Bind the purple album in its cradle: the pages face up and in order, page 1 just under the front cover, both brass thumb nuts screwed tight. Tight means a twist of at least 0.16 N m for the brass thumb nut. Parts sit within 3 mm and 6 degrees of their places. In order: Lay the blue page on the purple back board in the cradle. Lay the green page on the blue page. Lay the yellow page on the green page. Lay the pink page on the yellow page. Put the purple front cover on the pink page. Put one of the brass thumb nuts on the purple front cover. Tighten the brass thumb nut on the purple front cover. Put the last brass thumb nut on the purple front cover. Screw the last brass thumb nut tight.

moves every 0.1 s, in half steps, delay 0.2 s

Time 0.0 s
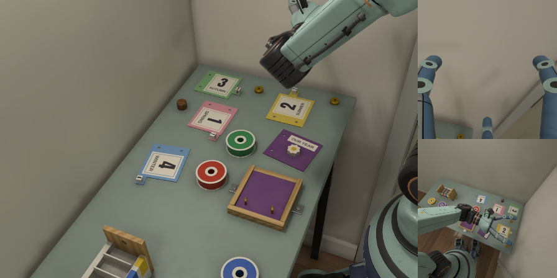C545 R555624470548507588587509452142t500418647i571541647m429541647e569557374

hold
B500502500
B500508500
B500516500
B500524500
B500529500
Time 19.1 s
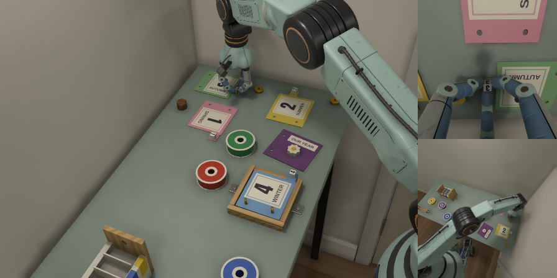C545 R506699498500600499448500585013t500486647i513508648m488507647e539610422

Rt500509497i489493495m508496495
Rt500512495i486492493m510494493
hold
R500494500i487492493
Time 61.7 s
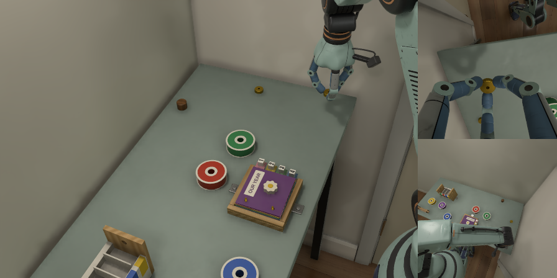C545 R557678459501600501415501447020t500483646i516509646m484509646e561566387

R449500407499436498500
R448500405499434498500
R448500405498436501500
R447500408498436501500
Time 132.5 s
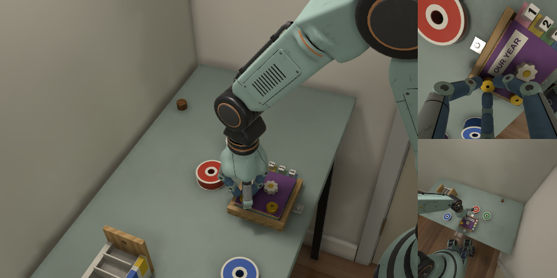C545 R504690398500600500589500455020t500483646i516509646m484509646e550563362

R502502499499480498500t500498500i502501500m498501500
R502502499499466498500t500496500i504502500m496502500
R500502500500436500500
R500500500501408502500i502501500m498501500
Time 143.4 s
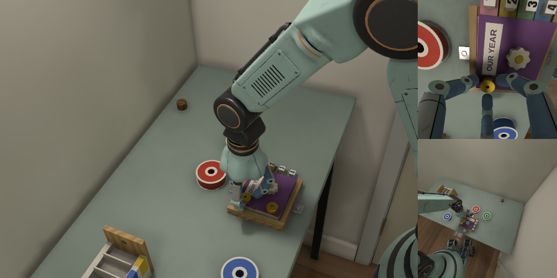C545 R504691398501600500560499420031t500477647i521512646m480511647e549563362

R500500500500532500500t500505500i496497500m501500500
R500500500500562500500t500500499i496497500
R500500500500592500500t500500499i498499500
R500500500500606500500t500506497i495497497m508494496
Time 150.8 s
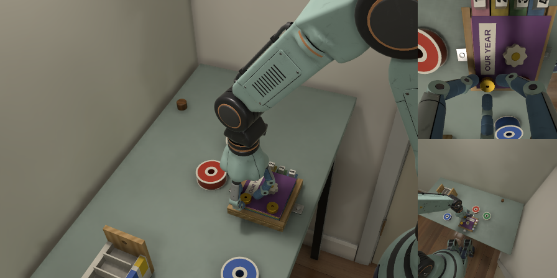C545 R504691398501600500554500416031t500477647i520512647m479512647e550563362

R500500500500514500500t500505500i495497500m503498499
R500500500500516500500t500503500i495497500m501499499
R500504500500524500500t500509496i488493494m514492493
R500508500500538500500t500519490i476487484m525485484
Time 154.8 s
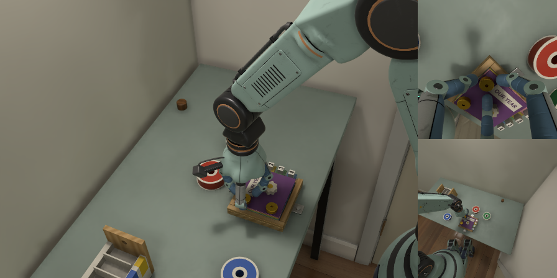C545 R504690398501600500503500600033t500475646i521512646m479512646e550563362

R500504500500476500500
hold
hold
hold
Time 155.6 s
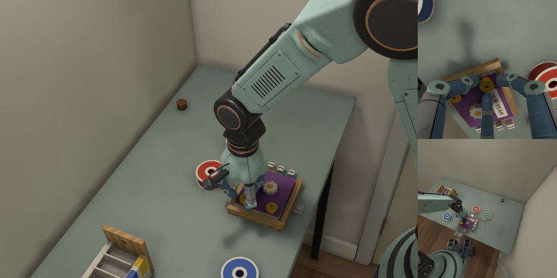C545 R504691398501600500484500599027t500479647i519511646m481511647e549563362

R500504500500524500500t500503500i497498500m504498500
R500506500500532500500t500499500i496498501m504497500
R500506500500530500500t500505498i495498498m505497498
R500506500499526498500t500514493i485492491m515491491
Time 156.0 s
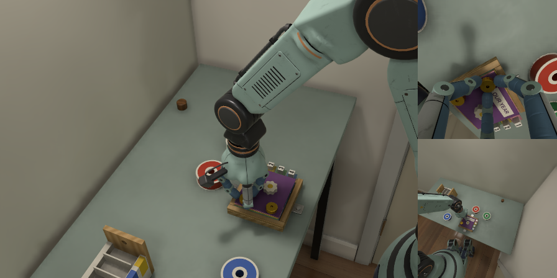C545 R504691398501600500501500600022t500481647i517510647m484509647e549563362

R500506500499522498500t500522489i476487484m524486484
R500506500500522500500t500523487i474485482m525485482
R500504500500522500500i475486483
R500504500500522500500
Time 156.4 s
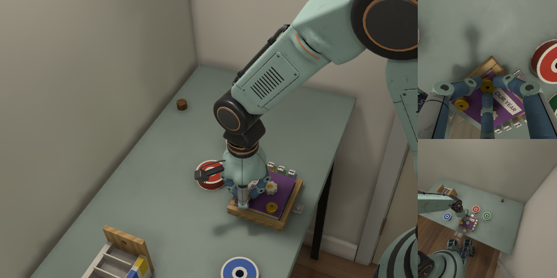C545 R504692398501600500519500598018t500483646i516509645m486509646e549563362

R500504500500522500500t500522488
R500504500500522500500
R500504500500522500500
R500504500500520500500
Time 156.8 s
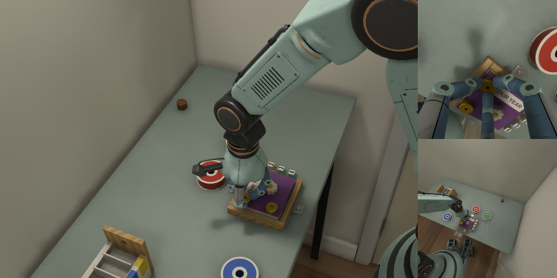C545 R504692398501600500535500594018t500483646i516509645m486509645e549563362

R500504500500512500500
hold
hold
R501504502500522500500
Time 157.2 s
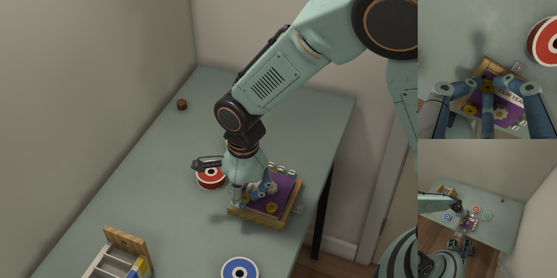C545 R504692398501600500544500590018t500483646i516509645m486509645e549563362

R501504502500544500500
R500504500500552500500
R500504500500554500500
R500504500500554500500i475485483m523484483
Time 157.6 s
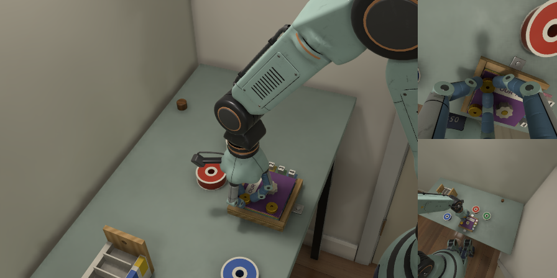C545 R504692398501600500565500576018t500483646i516509645m486509645e549563362

R500504500500554500500
R500504500500554500500
R500504500500554500500
R500504500500552500500
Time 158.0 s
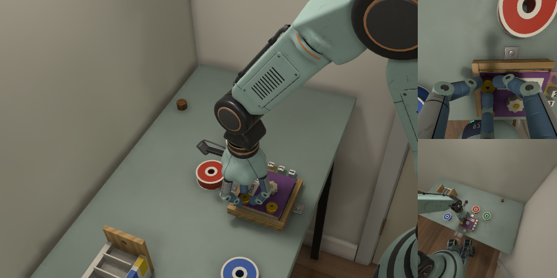C545 R504692398501600500590500544018t500483646i516508645m486508645e549563362

R499504503500554500500
R498500501500496500500i472488483m520484485
Ri469490483m518485487
hold
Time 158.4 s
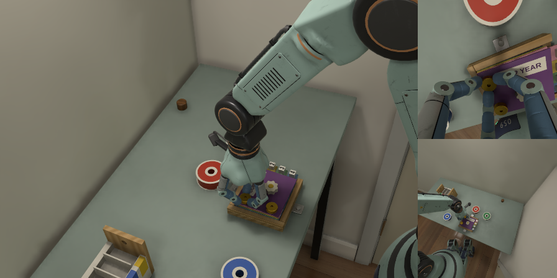C545 R504692397501600500597499524018t500483646i520507646m488507645e549563362

Ri472487483m521486485
Ri472485482m523486484
hold
Rm524488484
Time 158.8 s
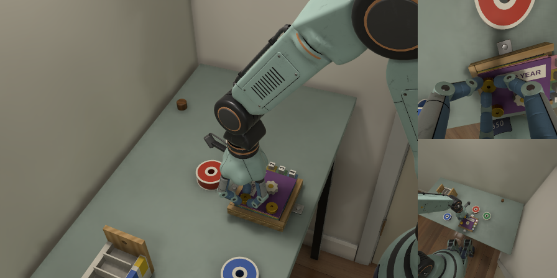C545 R504692397501600500596500528018t500484646i517510645m486506646e549563362

R501502502500512500500
R501502502500528500500
R501504502500536500500
R501504502500538500500
R501504502499538498500t501520489m525488484
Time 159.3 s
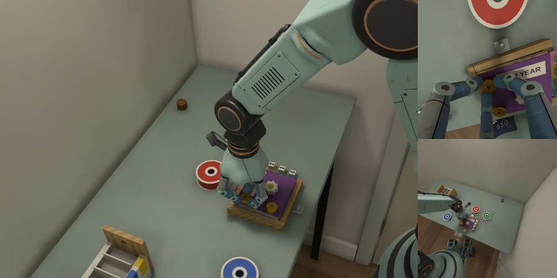C545 R504692398500600500598500518018t500484646i517509645m486507646e549563362

R501504502499536498500
R501504502502524499500
R503506501502510499500
hold
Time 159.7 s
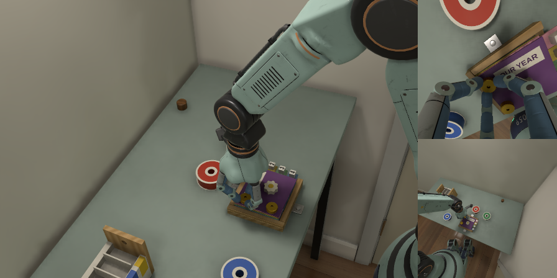C545 R504692398500600499599500489018t500484646i517509645m486507646e549563362

hold
R502500504500496500500t500513494i482490491m516492491
R503498505500490500500t500502499i497498499m503498499
R502496504500482500500t500498500i502501500m499501500
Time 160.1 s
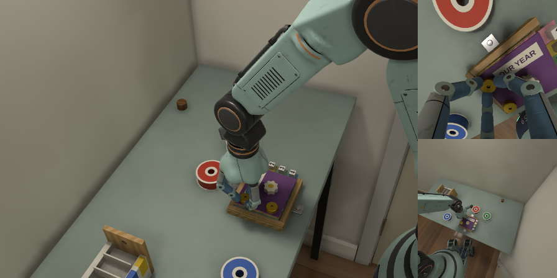C545 R504692398500600500599500487018t500484646i517509646m486508646e549563362

R502496504500468500500t500497500i504502500m498501500
R501498502500436500500t500497499i504502500m498502499
R500500500500408500500i502501500
R500500500502394499500i500499500
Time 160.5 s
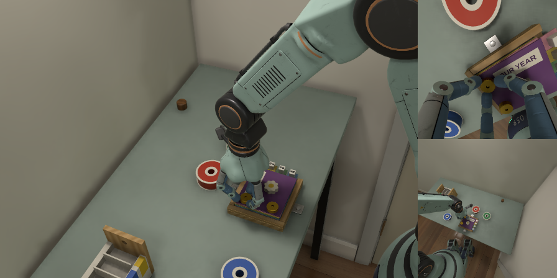C545 R504691398500600500600500501023t500481646i518510646m483509647e549563362

R500500500500392500500i499499500m500501500
R500500500500392500500t500499500m498501500
R500500500500392500500
R500500500500392500500t500498501i500501501m498501501
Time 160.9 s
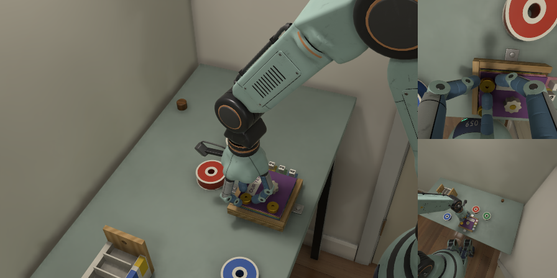C545 R505691398501600499565500576027t500479646i520511646m482510646e549563362

R500500500500392500500i501501501m499501501
R500500500500392500500
R500500500500394500500t500499500
R500500500500394500500
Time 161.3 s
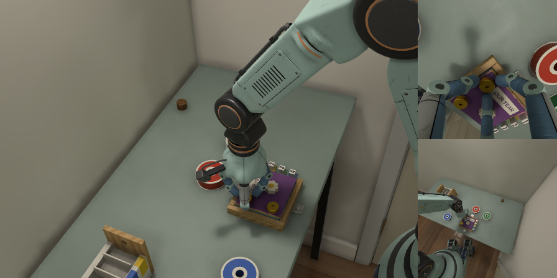C545 R505691398501600500489500599030t500477647i520511647m480511647e549563362

R500500500500400500500
R500500500500438500500
R500500500500478500500
Rm499500500
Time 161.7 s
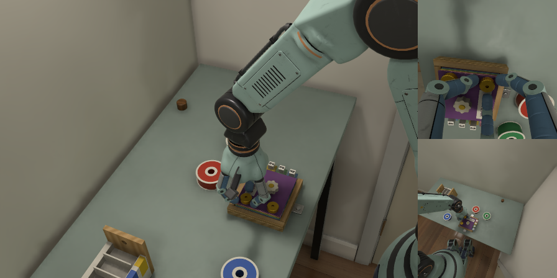C545 R505691398501600500425501566031t500476646i520511647m480512647e549563362

hold
Rt500505500i495498500m505497500
R499500498500504500500m505498500
R498500496500510500500t500505500i495497500m505498500
R498500496500514500500t500505500i495497500m505497500
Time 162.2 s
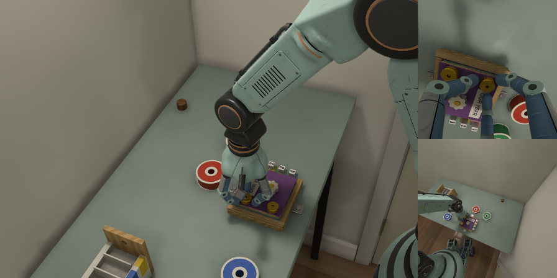C545 R505691398501600500422501563029t500477646i520511647m480511647e549563362

R499500498500516500500t500503499i496497498m505497498
R500502500500524500500t500509495i487493492m513492492
R500504500500534500500t500516491i479488486m521487486
R500504500500546500500t500518490i477488485m522486485
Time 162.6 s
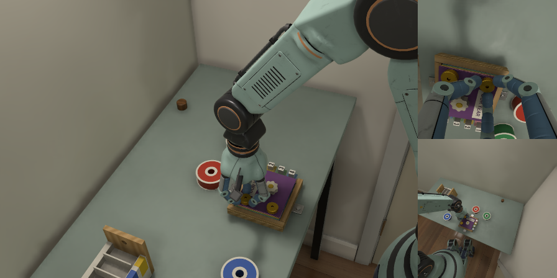C545 R504691398501600500430501571021t500481647i516509647m484510647e549563362

R500504500500556500500t500517491i479489486m522487486
R500504500500560500500i479488487
R500504500500560500500t500516492
R500504500500560500500
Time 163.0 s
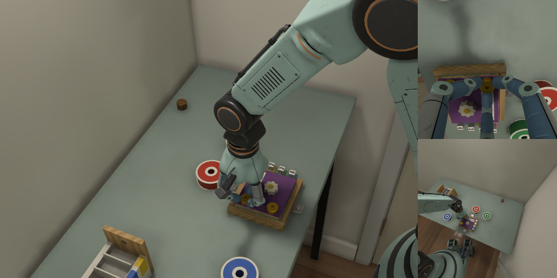C545 R504692398501600500460500592018t500482645i514509645m485508646e549563362

R500502500498560501500
R500502500498560501500
R500504500500556500500
R500504500500534500500
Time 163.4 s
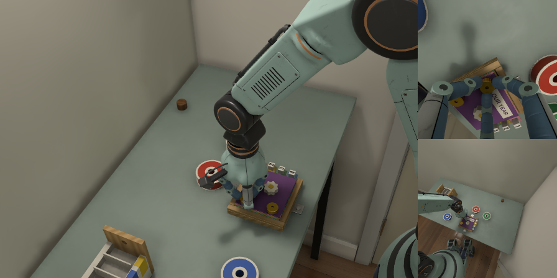C545 R504692398501600500499500600018t500482646i514509646m485508646e549563362

hold
R500502500500502500500
hold
hold
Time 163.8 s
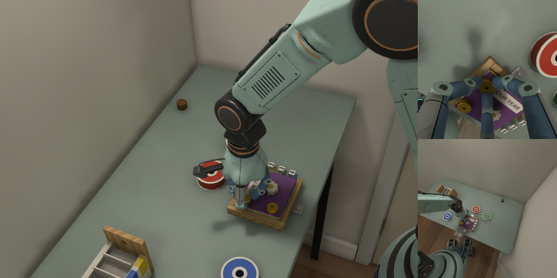C545 R504692398500600499526500597018t500482646i514508646m485508646e549563362

R500504500500532500500
R500504500500564500500
R500502500500578500500
R500502500500580500500
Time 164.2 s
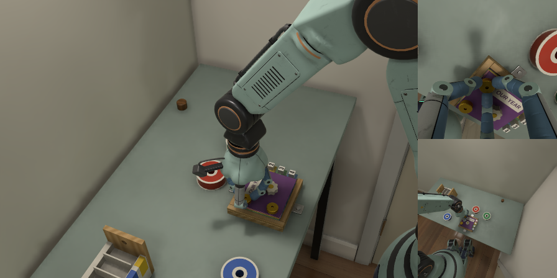C545 R504692398500600500542500591018t500482646i514508646m485509646e549563362

R500504500500580500500
R500504500500580500500
R499502498499580498500i478491487m520484486
R497502499499580498500
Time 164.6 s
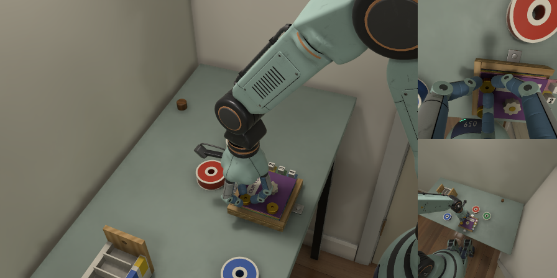C545 R504692398500600500586500551018t500482646i516506646m487511646e549563362

R498502501500580500500i477492487m518482487
R500502500500580500500
R500502500500580500500i475494487m517482487
R500502500500574500500
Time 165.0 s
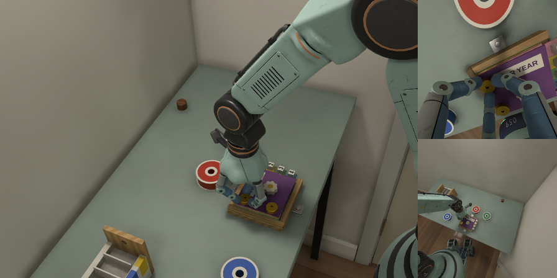C545 R504692398501600499600499494018t500482646i517505646m488511645e549563362

R500502500500546500500i474496487m516481487
R500502500500518500500
Rm515480487
hold
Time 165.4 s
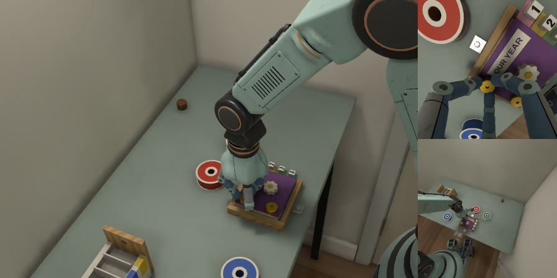C545 R504692398500600500588500453018t500482646i517505646m488511645e549563362

Rt500513494i482493491m514488491
R500500500500494500500t500504498i493499497m504495497
R500496500500488500500t500499500i501500500m499501500
R500496500500480500500t500497500i502502500m497501500
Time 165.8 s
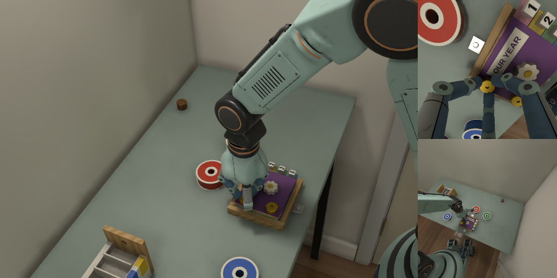C545 R504692398500600500588500453019t500482646i517505646m487511646e549563362

R500498500500468500500t500497500i502502500m497502500
R500498500500438500500
R500498500500410500500m499501500
R500500500500398500500t500499500i501502500m497500500
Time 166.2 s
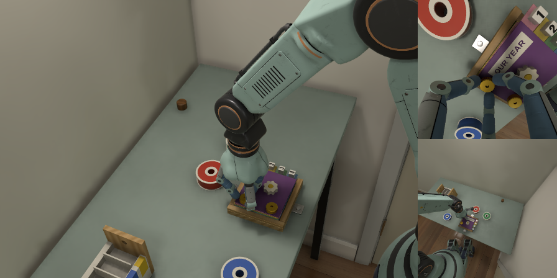C545 R504691398500600500596499472025t500479646i519507646m484513646e549563362

R500500500500396500500i501503500m497499500
R500500500500396500500t500499500i501503500m497499500
R500500500500402500500t500499501m498499501
R500500500500438500500i500502501m498500501
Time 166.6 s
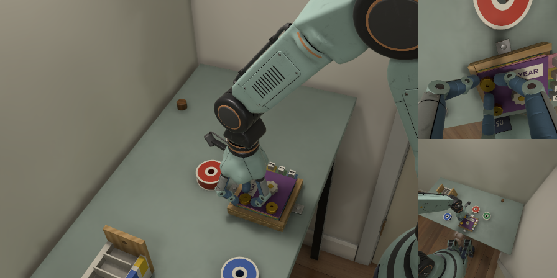C545 R504691398501600500589499546029t500478646i520510646m482512646e549563362

R500500500500478500500
Ri500501500
hold
Rt500506500i495497500m504497500
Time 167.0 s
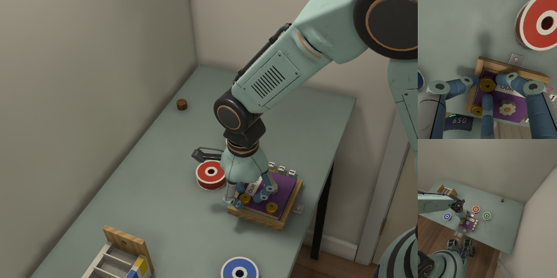C545 R504691398501600500566500575031t500477647i521512647m480512647e549563362

R498500501500504500500i496498500
R498500501500508500500t500506500i496498500m505497500
R498500501500512500500t500501500i495497500m505497500
R498502501500518500500t500502499i499499499m501499499
R500504500500526500500t500509495i489494494m511494494
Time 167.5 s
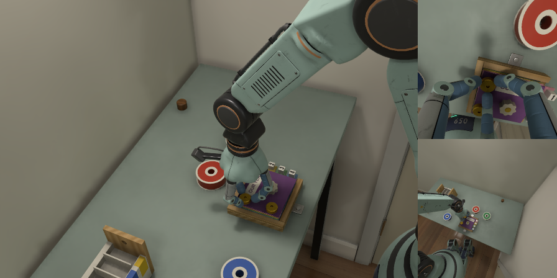C545 R504691398501600500569500573023t500482647i517510647m483510647e549563362

R500506500500532500500t500518491i480489488m520488487
R500506500500536500500t500522488i474486483m526484482
R500504500500536500500
R500504500500536500500t500520489m523483483
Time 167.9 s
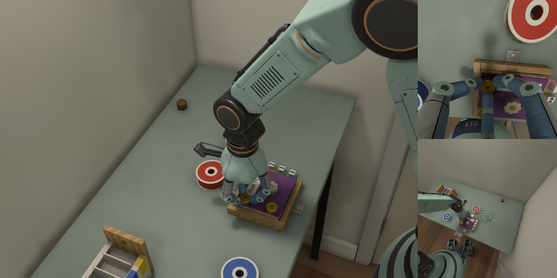C545 R504692398501600500582499557018t500484646i516508646m485510646e549563362

R498504501500538500500i473489483m522482484
R498504501500538500500i472491483m520481484
R498504501500538500500m519479484
R499504503500538500500i471493483
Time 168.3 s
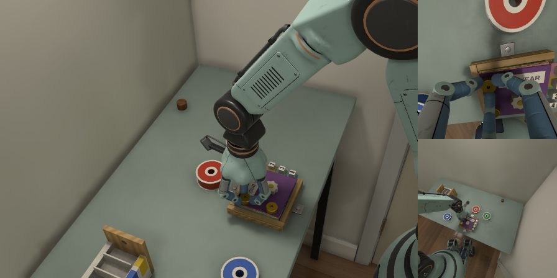C545 R504692398501600500595499532018t500484646i518505646m488512645e549563362

R501504502500534500500i470493483m518478484
R500504500500522500500
Ri470494483m518477484
hold
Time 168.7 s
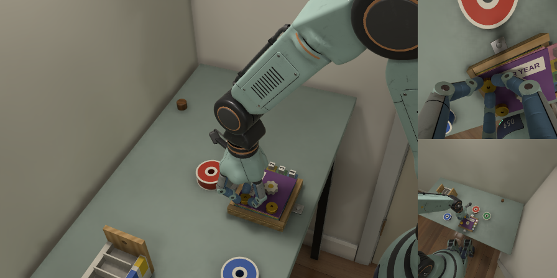C545 R504692398500600500600500508018t500484646i518505646m488512645e549563362

hold
R500504500500518500500t501521488i468494481m519476482
R500504500500534500500
R500504500499540498500
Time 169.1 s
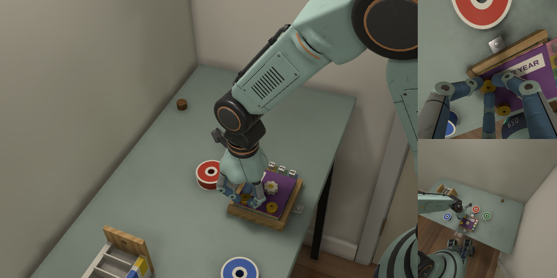C545 R504692398500600500600500505018t500484646i517506646m488511645e549563362

R500504500499540498500
R500504500500526500500
Rt501522488i467493481m520475482
Rt501522488
